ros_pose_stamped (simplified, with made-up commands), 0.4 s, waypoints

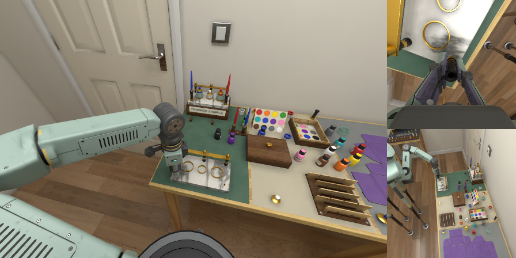R 558 20 48, 0 0 -100, -100 -7 0, 16. Base. Camera 239 -9 548, 73 -8 -68, -11 -99 0
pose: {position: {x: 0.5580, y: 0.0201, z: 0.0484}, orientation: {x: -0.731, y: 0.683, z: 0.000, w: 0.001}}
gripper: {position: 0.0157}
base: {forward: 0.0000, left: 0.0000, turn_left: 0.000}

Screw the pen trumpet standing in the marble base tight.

pose: {position: {x: 0.5580, y: 0.0200, z: 0.0485}, orientation: {x: -0.395, y: 0.919, z: 0.000, w: 0.000}}
gripper: {position: 0.0089}
base: {forward: 0.0001, left: -0.0001, turn_left: 0.000}
